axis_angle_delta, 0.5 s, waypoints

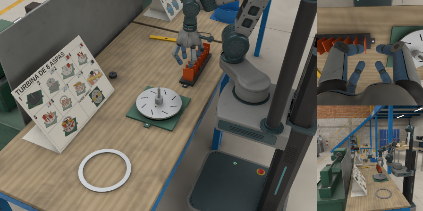R 368 -43 145, 0 1 -100, 72 69 1, 47, tips 0 -33 157, 33 0 158, 0 33 158, -33 0 158. Base. Camera -61 1186 1070, 31 -66 -68, -91 -42 -1

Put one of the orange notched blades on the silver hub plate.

position: -0.5 -1.9 -2.2; rotation: -0.41 -0.19 0.89 1.1; gripper: 4.7; thumb: 0.0 0.0 0.0; index: 0.0 0.0 0.0; middle: 0.0 0.0 0.0; ring: -0.1 0.0 0.0
base: 0.0 0.0 0.0
